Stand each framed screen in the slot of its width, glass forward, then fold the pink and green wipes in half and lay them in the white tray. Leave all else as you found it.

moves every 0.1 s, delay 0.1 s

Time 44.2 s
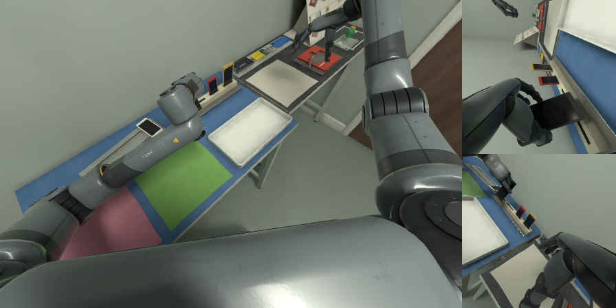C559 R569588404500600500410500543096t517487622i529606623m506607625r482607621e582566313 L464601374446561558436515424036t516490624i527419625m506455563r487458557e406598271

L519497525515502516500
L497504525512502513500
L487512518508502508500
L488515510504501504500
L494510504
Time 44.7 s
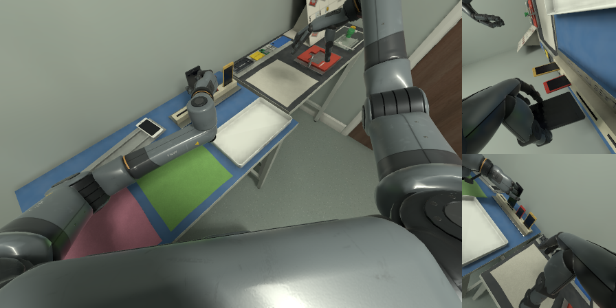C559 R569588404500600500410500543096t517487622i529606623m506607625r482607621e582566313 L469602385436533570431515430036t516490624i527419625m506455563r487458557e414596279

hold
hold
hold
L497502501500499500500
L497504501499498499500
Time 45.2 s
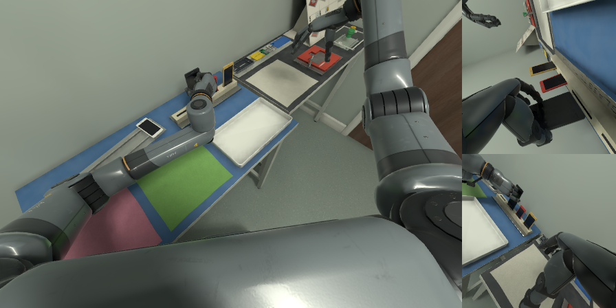C559 R569588404500600500410500543096t517487622i529606623m506607625r482607621e582566313 L468604386436532570430515430036t516490624i527419625m506455563r487458557e413596279

L498505500
L500506500
L500509500
L500511499
L500511499t504484499r500499500
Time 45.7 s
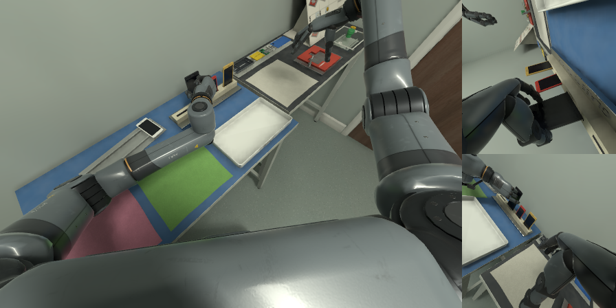C559 R569588404500600500410500543096t517487622i529606623m506607625r482607621e582566313 L467608387435533569432515429036t516490624i527419625m506455563r487458557e414597279

L500510500
L500506500
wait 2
Lt502488499i499512499
Lt501496500i500504500
Lt500501500i500499500
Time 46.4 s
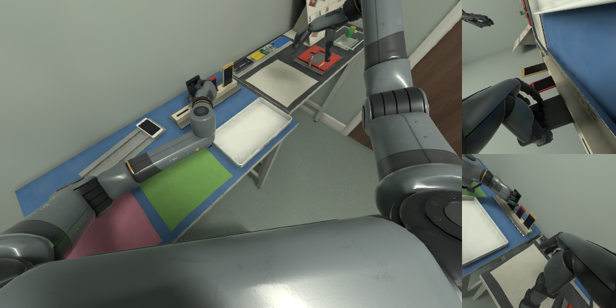C559 R569588404500600500410500543096t517487622i529606623m506607625r482607621e582566313 L467611386435533569432515429038t516491624i527417625m506455563r486457557e414598278

Lt500501500i500499500
Lt500502500i500499500
Lt500502500i500498500
Lt501505500i501495500m500500502r500501501
Lt500504500m500501506r500501505
Lt500502500i500497500m500500506r500503507
Lm500500506r500502507
L501499499m500500506r500501505
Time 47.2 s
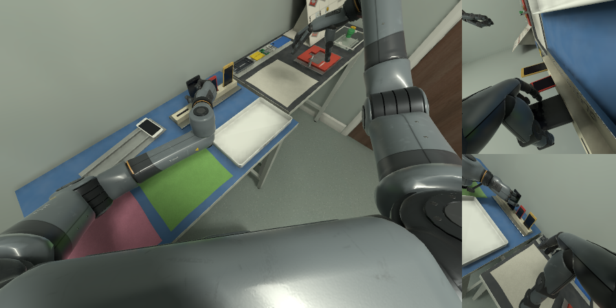C559 R569588404500600500410500543096t517487622i529606623m506607625r482607621e582566313 L467611386435533569432515429045t517496624i527412625m506456568r487459561e414598278

L505497494r500500503
L511495489m500501504e502501501
L516493484r500500501e504502501
L517493483m500500501e506503500
L511495489
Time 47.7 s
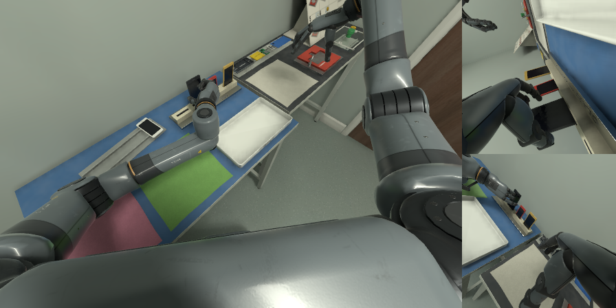C559 R569588404500600500410500543096t517487622i529606623m506607625r482607621e582566313 L471609382435533569432515429045t517496624i527412625m506456575r487460566e415599278

hold
L500500500
hold
L499500498499500499500t500498500i500503500
L491499488493499492500t500496500i499505500
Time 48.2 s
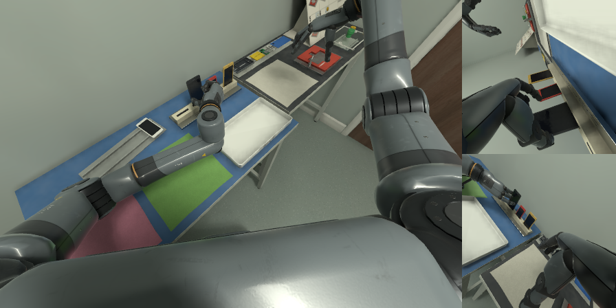C559 R569588404500600500410500543096t517487622i529606623m506607625r482607621e582566313 L474608379435533569432515429045t517496624i527412625m506456575r487460566e416599277

L483499479487498485500
L479498473483497481500t500501500i500501500
L476498472482497479500t500493500i499507500m500500499r500500499
L474499474482497478500t501500500i500501500m500500501r500500501
L472500477481497478500t500497500i499505500m500501500r500499500
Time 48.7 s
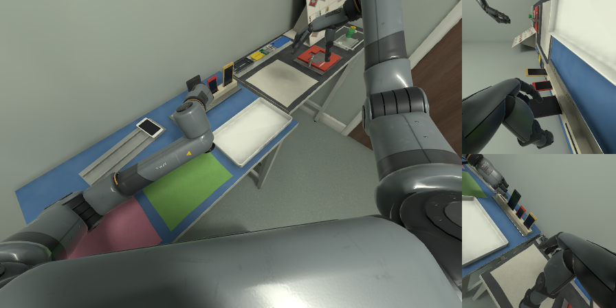C559 R569588404500600500410500543096t517487622i529606623m506607625r482607621e582566313 L466609368447564555438515423039t517492624i527417625m506456575r487460566e409602268

L467501482481497479500t500501500i500497500m500500501r500500501
L461503487481497479500
L455504494481497479500
L450505499481497479500
L446507502481497479500
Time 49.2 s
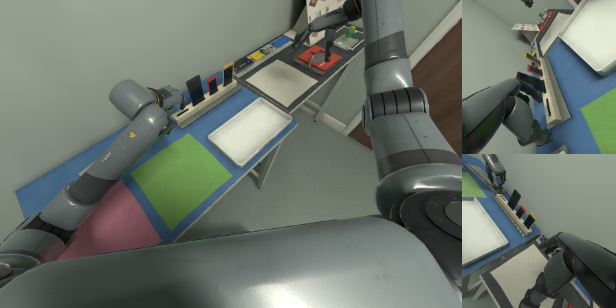C559 R569588404500600500410500543096t517487622i529606623m506607625r482607621e582566313 L447611359478594524447509416037t517490624i527417625m506456575r487460567e398600257

L445508504481497478500
L448511505483497479500
L456515504486498483500
L474521501491499490500
L491523500
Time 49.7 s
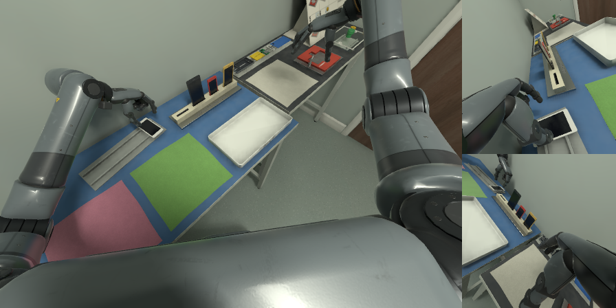C559 R569588404500600500410500543096t517487622i529606623m506607625r482607621e582566313 L421617359515599492452500412037t517491624i527417625m506456575r487460567e393594257

L499516499
L501505499500500500500
hold
hold
L500505501
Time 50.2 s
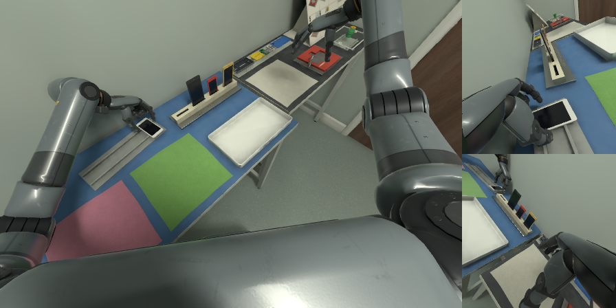C559 R569588404500600500410500543096t517487622i529606623m506607625r482607621e582566313 L418624359518598489452499412037t517491624i527417625m506456575r487460567e393595257

L500509501
L500510500
L500509499
L500508499
L500508500
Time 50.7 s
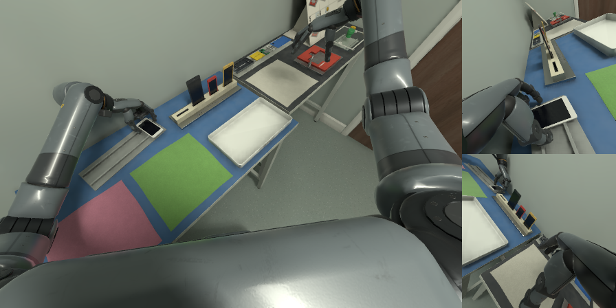C559 R569588404500600500410500543096t517487622i529606623m506607625r482607621e582566313 L418628359518598489452499412037t517491624i527417625m506456575r487460567e394596257

hold
hold
hold
L500500499t500497500i500503500
L500499499t500495500i500505500
L500498500
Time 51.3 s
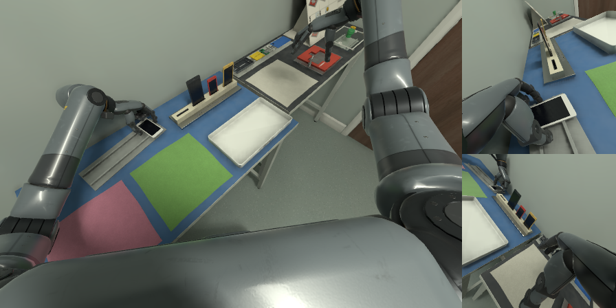C559 R569588404500600500410500543096t517487622i529606623m506607625r482607621e582566313 L419629359518598489452498412036t517490624i527418625m506456575r487460567e394596257

Li500499500
Lt500497500
hold
L500500500t500497500
Lt500496500
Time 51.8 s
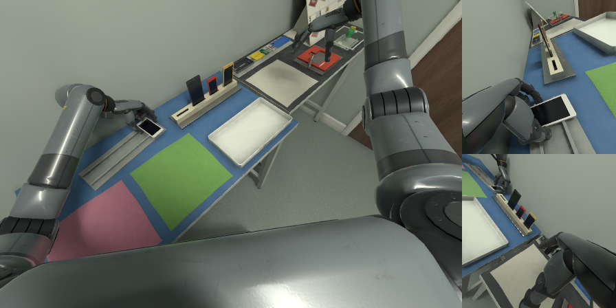C559 R569588404500600500410500543096t517487622i529606623m506607625r482607621e582566313 L419629359518598489452499412031t517485624i527418625m506456575r487460567e394596257

Lt500496500
L500498500t500496500
L500491500t500498500i500504500m500500499r500500499
L500483500t500493499i499511499m500500497r500500497
L500479500t501487498i499517498
L500480500t502486497m500500497r500500497
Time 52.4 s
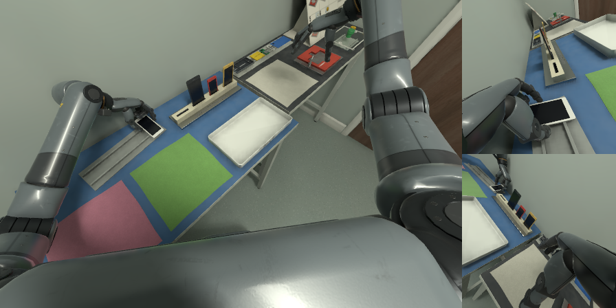C559 R569588404500600500410500543096t517487622i529606623m506607625r482607621e582566313 L419625359518598489453499412028t517482624i527419625m506456574r487460566e394595257

L500488500t502483497i499516498m500500497r500500497
Lm500500497r500500497
Li499516497m500500497r500500497
Lm500500497r500500497
hold
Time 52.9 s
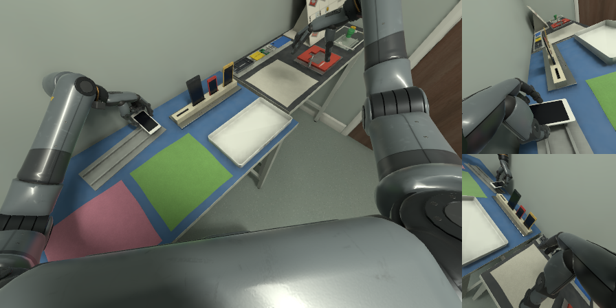C559 R569588404500600500410500543096t517487622i529606623m506607625r482607621e582566313 L418620359518598489452498412026t515481623i527420625m506456570r487460561e393594258

L500506500t504483497m500500497r500499497
L500513500
L500517499m500500497
L500516499r500499499
L500512500
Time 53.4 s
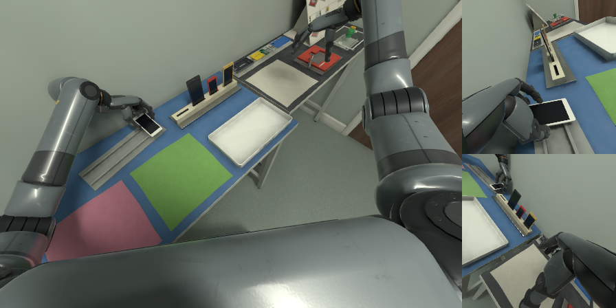C559 R569588404500600500410500543096t517487622i529606623m506607625r482607621e582566313 L419624359518598489452498412027t516482624i526421625m506456565r487459558e393595257

L500509500m500499499r500499499
hold
hold
hold
Lt502491499i499508499
